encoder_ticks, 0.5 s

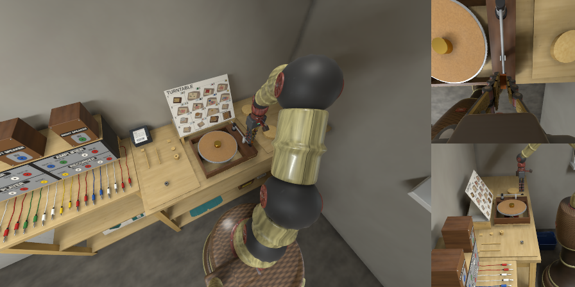R joints 30 12 23 101 1 44 -33, 484 -264 175, -1 1 -100, 4 -100 -1, 15. Torso joints 277. Base. Camera 44 157 900, 54 -24 -80, -41 -91 0
2394,2182,2314,3201,2054,2547,1669,15,277,0,0,2048

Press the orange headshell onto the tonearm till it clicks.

2397,2190,2322,3201,2050,2529,1668,0,277,0,0,2048
